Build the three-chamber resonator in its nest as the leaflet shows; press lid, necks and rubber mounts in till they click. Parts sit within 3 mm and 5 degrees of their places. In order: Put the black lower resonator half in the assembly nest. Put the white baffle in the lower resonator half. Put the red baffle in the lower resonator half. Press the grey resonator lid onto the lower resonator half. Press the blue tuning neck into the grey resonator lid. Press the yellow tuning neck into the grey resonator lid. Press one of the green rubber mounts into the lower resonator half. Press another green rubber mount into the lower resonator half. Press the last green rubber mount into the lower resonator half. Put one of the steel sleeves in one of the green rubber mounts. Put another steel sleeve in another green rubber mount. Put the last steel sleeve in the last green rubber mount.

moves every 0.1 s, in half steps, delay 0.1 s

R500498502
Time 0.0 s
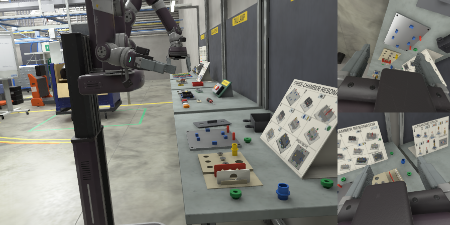C512 R499512468589529465467488406094e446429502 L514524616506590457598504521094e470417635

L500500502 B504500494
B515499480
R502500500 L502500502 B529497463
B540496449
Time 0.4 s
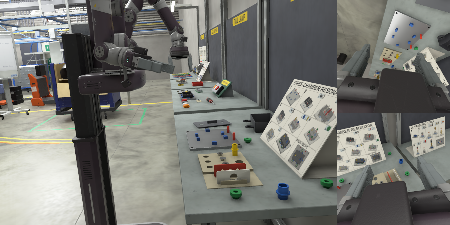C512 R497511464587528460461488408094e448428501 L520524611504590456599503515094e479417632

B546495441
B545495442
B538496450
B527498465
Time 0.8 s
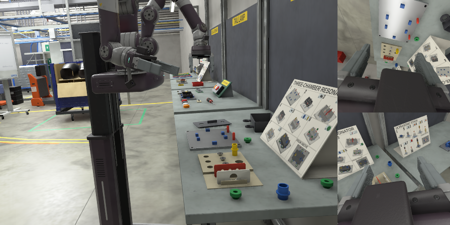C512 R499512453580529447448488415094e452429498 L543525595496590457600504500094e500417624

B512499483
hold
hold
hold
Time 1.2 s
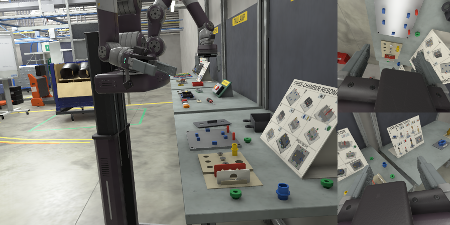C512 R495512450577529444444489418094e452428496 L546524590495590457600503495094e508416619

hold
hold
hold
hold
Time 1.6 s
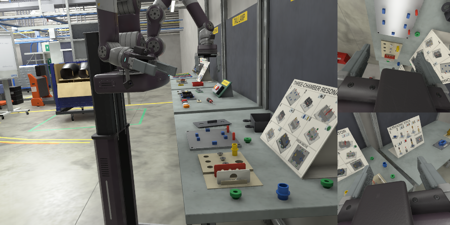C512 R496512450577529444444488418094e453429496 L547525590495590457600504496094e509417619

hold
hold
R508518500507508512460
R516538497513514525460
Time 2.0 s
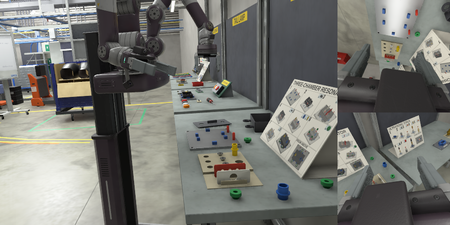C512 R496513450577530443444488418092e453429496 L547524590495590457600503496094e509417619

R516548501518516529474
R512548501520518529500
R510550503521520527500
R510548503523520525500
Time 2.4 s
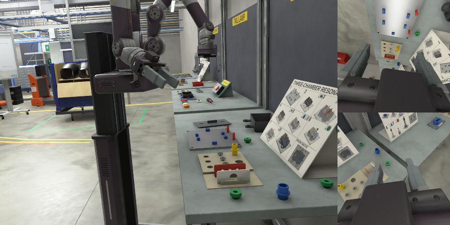C512 R499523449561552440436486424050e461426499 L547524590495590457600503496094e509417619

R508546502527520523500
R508546502527522521500
R510544503527522519500
R510544505529522517500
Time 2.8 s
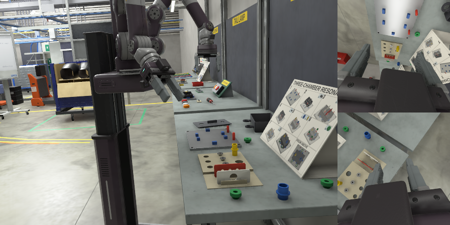C512 R502535449539573444426490434050e472427500 L547524590495590457600503496094e509417619

R510542505531522512500
R510540505531522510500
R510538505530522508500
R510534505528520507500
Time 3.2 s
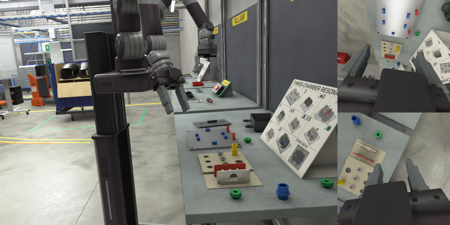C512 R505543450526586456417496444050e478428497 L547524590495590457600503496094e509417619

R506522504516514503500
hold
R498498502500500500500
hold
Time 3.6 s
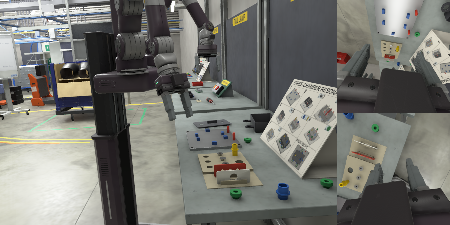C512 R506547451521591463413500451050e482431493 L547524590495590457600504496094e509417619

hold
R498498502
hold
R498498502
R496496502
hold
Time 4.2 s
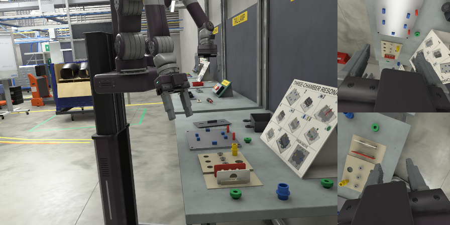C512 R506547451521591463413500451050e481430493 L547524590495590457600504496094e509417619

hold
hold
hold
L504500502500506498500
L512500501498514494500
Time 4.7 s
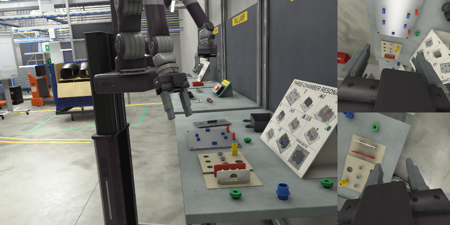C512 R506547451521591463413500451050e481430493 L547524590495590457600503495094e509417619

L520502501497522488500
L528504501497532484500
L538506500497542480500
L546510502495550476500
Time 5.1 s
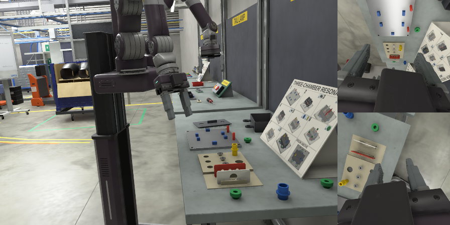C512 R506547451521591463413500451050e481430493 L552525590494590456597494475094e513418619

L552512503494558470500
L556516505494566466500e548524500
L560520505494572464500e556526501
L564524507492576462500e558532501
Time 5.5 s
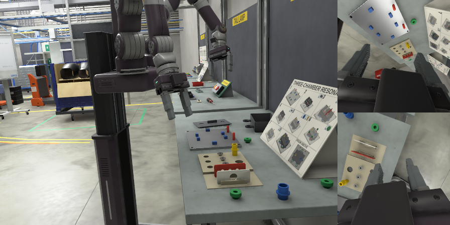C512 R506547451521591463413500451050e481430493 L566529590494589456566470431094e525425619

L567528509492582458500
L569532510492584456500
R498498502 L567534511492586454500
L563538513494588454500
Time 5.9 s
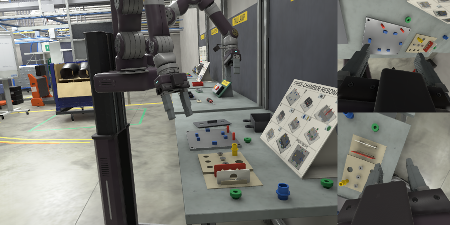C512 R506547451521591463413500451050e482430493 L579535592493589455510455411094e535432620

L559542515494588454500
L557544515492586454500
L553546515492582456500
L547546516494578458500
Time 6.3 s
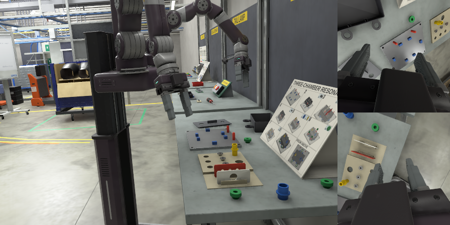C512 R506547451521591463413500451050e482430493 L592545594492589454440459431094e545444621

L541544516494574460500
L535540516494570462500
L529538515494562466500
L525534513494554470500
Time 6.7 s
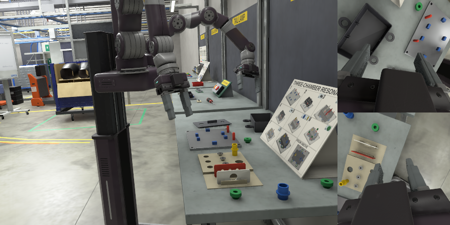C512 R506547451521591463413500451050e482430493 L601554598492589455405480477094e552456623

L521530513497546474500
L515524511497538480500
L508520508497530484500
L506512506497520488500
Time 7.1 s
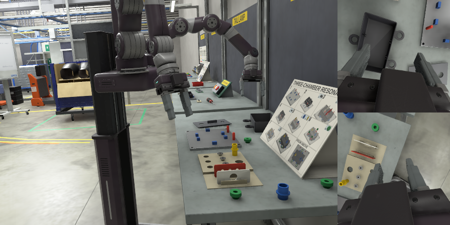C512 R506547451521591463413500451050e481430493 L605561600492589455401496510094e556465624

L502504504500510494500
hold
L498500500
hold
